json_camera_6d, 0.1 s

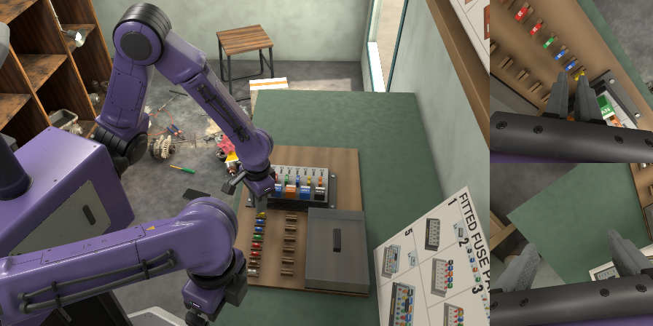R -36 238 642, 7 72 69, 47 -63 61, 94. L 36 111 1054, 7 71 70, -50 -58 64, 15. Base. Camera 905, -7 -72 -69
{"right": {"position": [-0.036, 0.238, 0.642], "rotation": [-0.877, -0.285, 0.386, 0.475, -0.634, 0.611], "gripper": 0.094}, "left": {"position": [0.036, 0.111, 1.054], "rotation": [-0.863, 0.393, -0.318, -0.501, -0.579, 0.643], "gripper": 0.015}, "base": [0.000, 0.000, 0.000]}

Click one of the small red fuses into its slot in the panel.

{"right": {"position": [-0.036, 0.238, 0.642], "rotation": [-0.877, -0.285, 0.386, 0.475, -0.634, 0.610], "gripper": 0.094}, "left": {"position": [0.032, 0.136, 1.036], "rotation": [-0.947, 0.268, -0.179, -0.313, -0.641, 0.701], "gripper": 0.015}, "base": [0.000, 0.000, 0.000]}
